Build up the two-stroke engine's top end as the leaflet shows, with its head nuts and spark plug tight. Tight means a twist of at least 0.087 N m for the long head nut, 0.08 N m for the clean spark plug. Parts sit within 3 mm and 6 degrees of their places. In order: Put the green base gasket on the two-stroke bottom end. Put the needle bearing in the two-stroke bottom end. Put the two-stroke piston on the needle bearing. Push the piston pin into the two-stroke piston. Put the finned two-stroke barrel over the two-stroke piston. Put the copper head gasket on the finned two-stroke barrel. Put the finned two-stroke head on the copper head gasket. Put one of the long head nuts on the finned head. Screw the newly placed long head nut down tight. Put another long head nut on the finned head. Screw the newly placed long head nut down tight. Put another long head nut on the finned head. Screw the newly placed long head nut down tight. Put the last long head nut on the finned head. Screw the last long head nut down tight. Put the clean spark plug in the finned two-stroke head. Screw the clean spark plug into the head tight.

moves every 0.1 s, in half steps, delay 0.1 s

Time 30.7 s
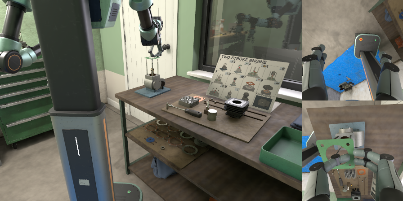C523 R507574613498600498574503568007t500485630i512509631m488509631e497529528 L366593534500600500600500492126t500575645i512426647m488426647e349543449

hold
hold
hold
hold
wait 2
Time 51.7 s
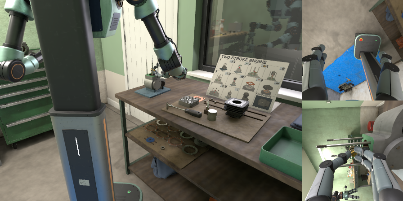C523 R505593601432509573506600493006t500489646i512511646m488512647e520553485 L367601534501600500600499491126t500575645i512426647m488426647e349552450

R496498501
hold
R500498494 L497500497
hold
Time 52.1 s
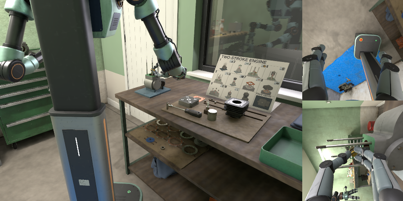C523 R505593602432509573506600493006t500489646i512511646m488512647e520553485 L367600534500600500600500491126t500575645i512426647m488426647e350552450

hold
hold
hold
hold
R499500496495502494500t500506498i500497500
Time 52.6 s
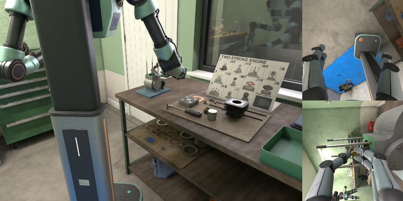C523 R504593602432509573506600493006t500489646i512511646m488512647e520553485 L367600534500600500600499491126t500575645i512426647m488426647e350553451

R497498497489502488500t500502499i500499500m500497499
R496496498481500482500t500499500i500500499m500501500
R494494502477500477500i500500499
R494494505475502474500t500499500i500502500m500502500
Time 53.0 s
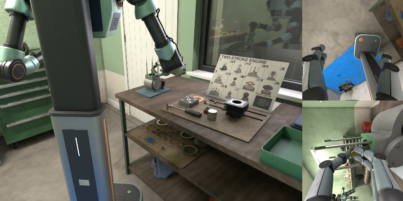C523 R504592602434525570517597482008t500488646i512512646m488513647e522552482 L367600534500600500600500491126t500575645i512426647m488426647e350553451

R494494505475502474500i500501500
R492496507473502476500t500497500i500503500m500503500
R491496508473502476500t500495500i500504500m500504500
R492496507473500476500t500491499i500509500m500508499
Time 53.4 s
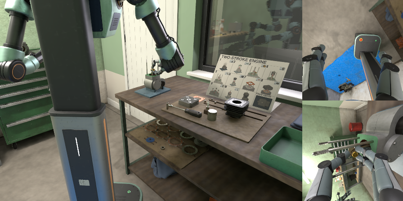C523 R502592604441549564534587464016t500484646i512516646m488516647e522552482 L367600534501600500600499491126t500575645i512426647m488426647e350553451

R494496505473500476500t500491499i500509500m500508499
R494498505475502474500t500496500i500508500
R495500504475502474500t500500501i500501500m500501500
R496500501473502475500t500502500i500497500m500498500
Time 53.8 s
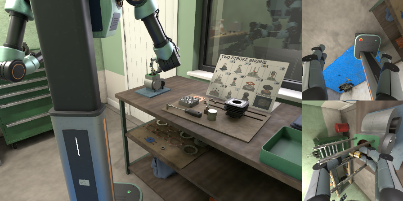C523 R501592605451570553548572449030t500477646i512525646m488523646e518553489 L367600534500600500600499491126t500575645i512426647m488426647e350553451

R496500501473500475500
R496502501473500475500
R497502503475500474500
R495502504475502474500
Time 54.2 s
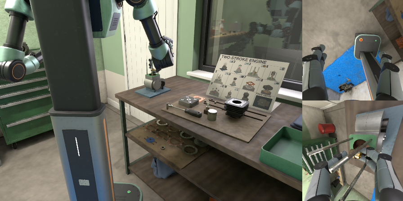C523 R500592606463584539558554439026t500478645i512521646m488521646e513553496 L367600534500600500600500491126t500575645i512426647m488426647e350553450

R494500502477502477500
R497498500485500486500
hold
hold
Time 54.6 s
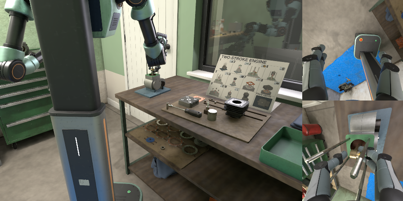C523 R500593606474593527563537432026t500478645i512521647m488521646e505552506 L367600534501600500600499491126t500575645i512426647m488426647e350553450

R502494499
hold
hold
R498492501
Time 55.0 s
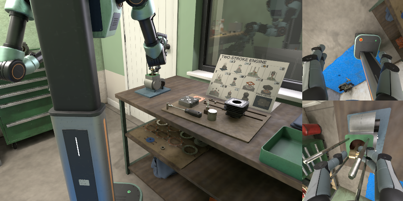C523 R500593606474593527563537432026t500478645i512521647m488521646e505552506 L367600534501600500600499491126t500575645i512426647m488426647e350553450

R500490503
hold
hold
Ri500499500
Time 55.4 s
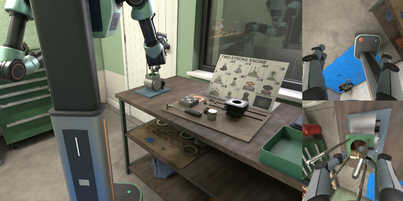C523 R500593607474593527563537432026t500478645i512521647m488521646e505551506 L367600534501600500600499491126t500575645i512426647m488426647e350553450

Rm500499500
hold
R500496500
R499498498t500496500i500503500m500503500
R500496497i500504500m500504500
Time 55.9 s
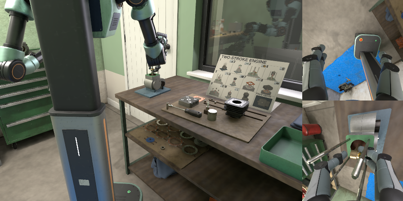C523 R500593607474593527563537432026t500478645i512521647m488521647e505551506 L367600534501600500600499491126t500575645i512426647m488426647e350553450

R503494495i500503500m500503500
R505488493
R505484493
R505480496
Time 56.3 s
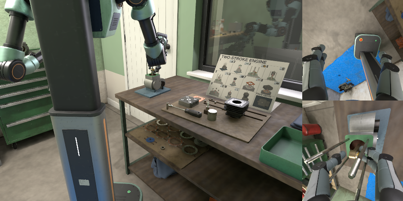C523 R500592606474593527563537432033t500474645i512524647m488524647e505552506 L367600534501600500600499491126t500575645i512426647m488426647e350553450

R502480499
R497484503
R494490505
R491494505
